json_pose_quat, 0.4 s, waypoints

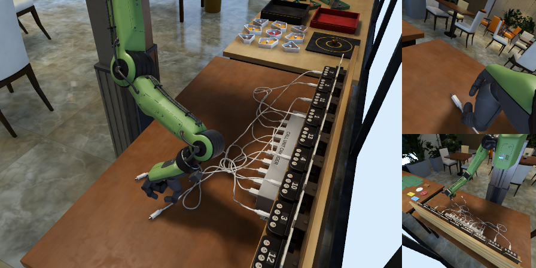R 339 -463 845, 1 -20 -98, -98 -20 3, 7, tips 18 31 106, 18 63 108, 6 43 74, -10 40 66. Base. Camera 674 -884 1536, -35 67 -65, 89 46 1
{"arm": {"position": [0.339, -0.463, 0.845], "rotation": [0.073, 0.772, -0.628, 0.066], "gripper": 0.007, "thumb": [0.018, 0.031, 0.106], "index": [0.018, 0.063, 0.108], "middle": [0.006, 0.043, 0.074], "ring": [-0.010, 0.040, 0.066]}, "base": [0.000, 0.000, 0.000]}

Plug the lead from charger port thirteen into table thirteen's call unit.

{"arm": {"position": [0.332, -0.483, 0.804], "rotation": [0.082, 0.681, -0.725, 0.061], "gripper": 0.011, "thumb": [0.018, 0.028, 0.106], "index": [0.018, 0.065, 0.108]}}
